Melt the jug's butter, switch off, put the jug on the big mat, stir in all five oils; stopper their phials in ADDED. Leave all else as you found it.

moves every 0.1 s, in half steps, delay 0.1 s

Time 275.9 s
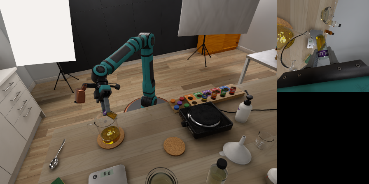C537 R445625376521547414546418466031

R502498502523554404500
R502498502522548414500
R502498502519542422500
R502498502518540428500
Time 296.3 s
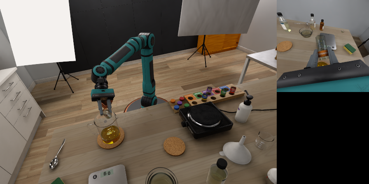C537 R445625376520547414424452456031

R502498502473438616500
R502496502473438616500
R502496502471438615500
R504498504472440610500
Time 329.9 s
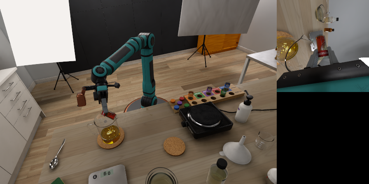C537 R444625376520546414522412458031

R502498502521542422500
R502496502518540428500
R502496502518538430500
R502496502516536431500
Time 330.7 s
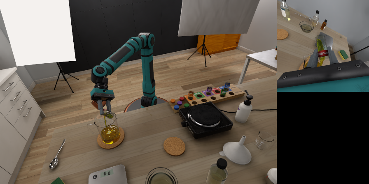C537 R445625376520547414424453456031

R502496504512526451500
R502496504508518467500
R502496502
hold
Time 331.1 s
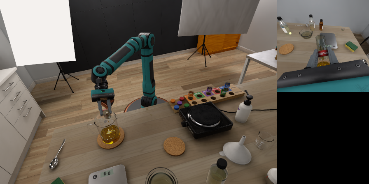C537 R445625376520547414409478466031

hold
R502498502500500500500
hold
hold
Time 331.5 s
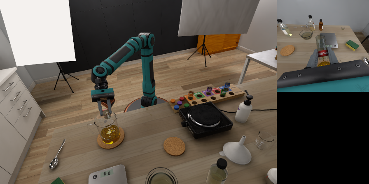C537 R445625376521547414408479466031

hold
hold
R504496504
hold
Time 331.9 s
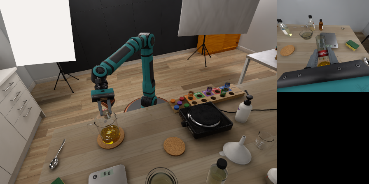C537 R445625376521547414408479466031

hold
hold
hold
hold
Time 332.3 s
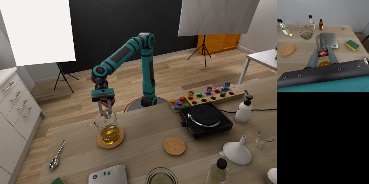C537 R445625376521547414408479466031

hold
hold
hold
hold
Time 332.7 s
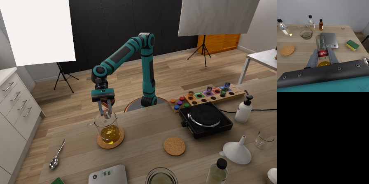C537 R445625376521547414408479466031

hold
hold
R504498504490480539500
R504498504481458578500
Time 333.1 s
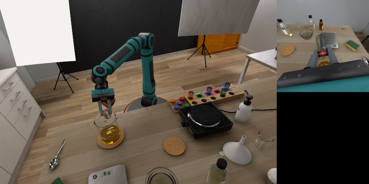C537 R445625376520547414409478466031

R502496502474442606500
R502496502473438614500
R500496502471438613500
R502496504471438615500
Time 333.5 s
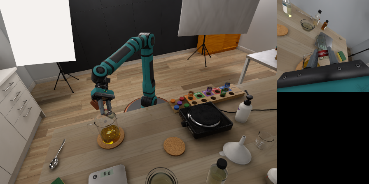C537 R445625376521547414454427449031

R502496504471438615500
R506498505474440610500
R521500510481454582500
R540502521488470551500
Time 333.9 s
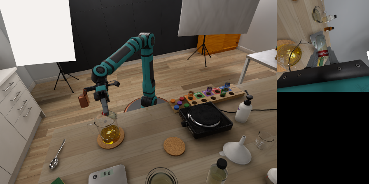C537 R445625376520548414530414459031

R572502536492480535500
R599504549494480534500
R618508558496476538500
R622510560498474538500
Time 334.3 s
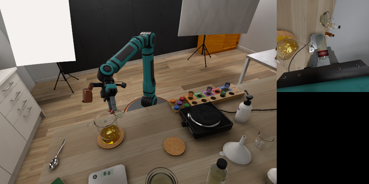C537 R456626381521548415552421468031

R622510560498474538500
R622508558498474538500
R624508560496474538500
R624510560498474538500
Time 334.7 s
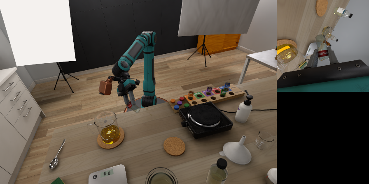C537 R480629392521552417576438480031

R624510560498474538500
R622510560498476536500
R622508560496476532500
R622508560497478530500
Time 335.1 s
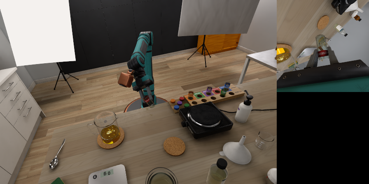C537 R502631402521556420590457494031

R622508558497480528500
R620510558497482526500
R617508555497484524500
R615508555500484522500
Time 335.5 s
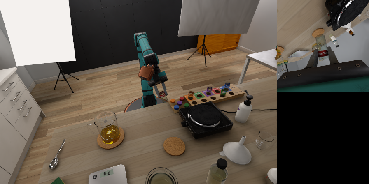C537 R520632411520558421596472504031

R615508553500486518500
R613510553500486516500
R615510553500488516500
R617510553500488514500
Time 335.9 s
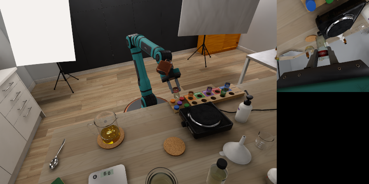C537 R543634421519559422598486513031

R619508554500490514500
R623510556499492512500
R625510556499492510500
R626510558499494508500
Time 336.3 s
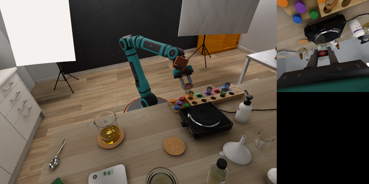C537 R563636431518560422598495519031

R626510558501494506500
R626510558502496504500
R626510556502498502500
R625510556
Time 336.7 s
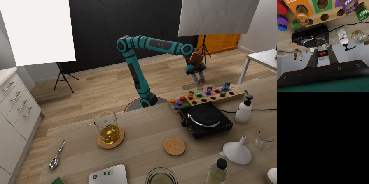C537 R585638440518561423598499522031

R624512558
R624516558502500500500
R617534553
R600562545
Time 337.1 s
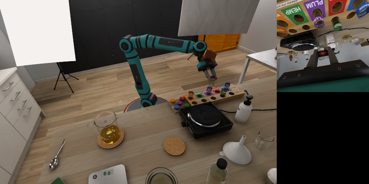C537 R607640450518561423597500522031

R575580535
R542578521
R517558510
R504530504
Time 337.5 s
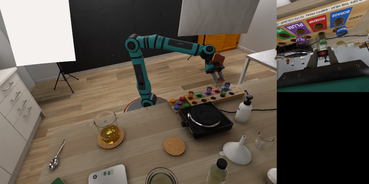C537 R619653456518561423597500522031

hold
hold
hold
hold
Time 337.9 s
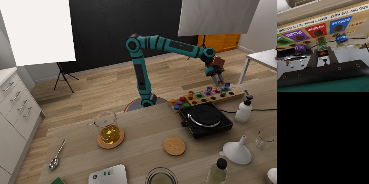C537 R620656456518562423597499522031

hold
hold
hold
hold
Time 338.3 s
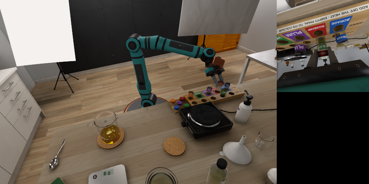C537 R620656456518562423597499522031

hold
hold
R494498499
hold
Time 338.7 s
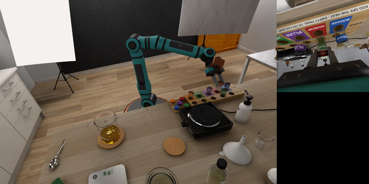C537 R620656456518562423597499522031

hold
hold
R498496502
hold
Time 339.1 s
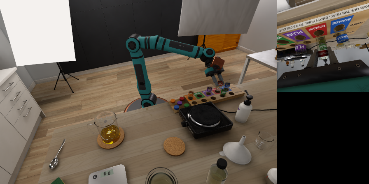C537 R619656455518562423597499522031

hold
hold
hold
hold
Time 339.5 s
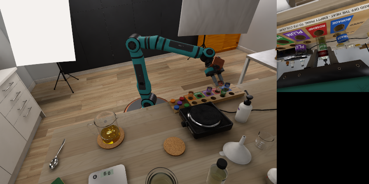C537 R619656456518562423597499522031

hold
hold
hold
hold
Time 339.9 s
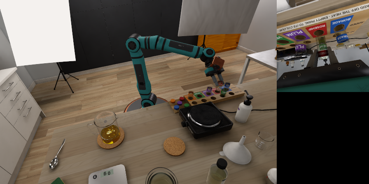C537 R619656456518562423597499522031

R496508504
R493518505
R493528505
R496530504
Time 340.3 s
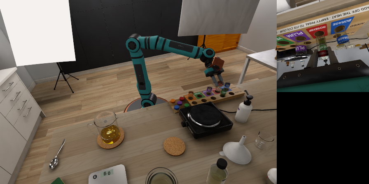C537 R619658456518562423597499522031

R498530502
R498526502
R498518502
hold
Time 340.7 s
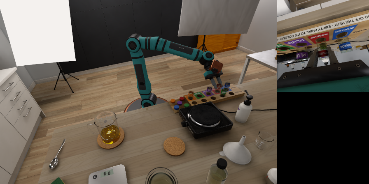C537 R619663456518562423597499522031

hold
hold
hold
R498498502500500500515
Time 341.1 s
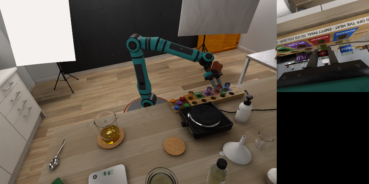C537 R619664456518561423597500522031

hold
hold
hold
R498490500
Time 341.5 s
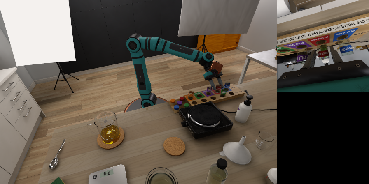C537 R619664456518561423597500522046

R498480500
R498458498
R499436494
R503434474
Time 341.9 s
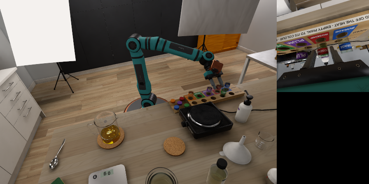C537 R619660456518561423597500522046

R510458447
R516486433
R513500439
R508498463
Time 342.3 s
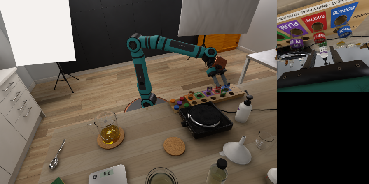C537 R621654447518562423597500522046

R502498484498498500500
hold
hold
R498496502500500500500
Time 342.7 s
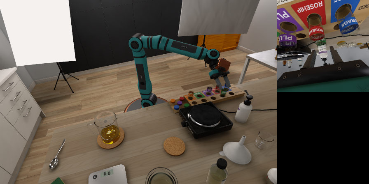C537 R622654443518561423597500523046

hold
R498498500
hold
hold
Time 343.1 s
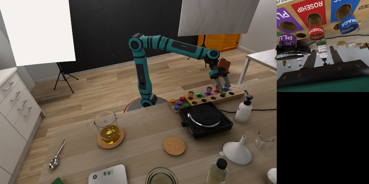C537 R622654443518561423597500523046

hold
R498506502
R498518502
R498534502
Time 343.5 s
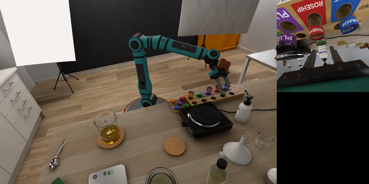C537 R622655443518561423597500523046

R498544502
R498542502
R498534502
R498518500
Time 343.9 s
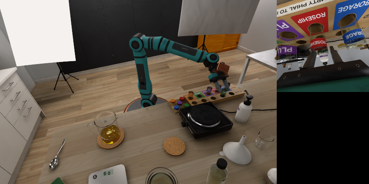C537 R622662443518561423597500523046

hold
hold
R498498502500500500460
R498498502500500500460
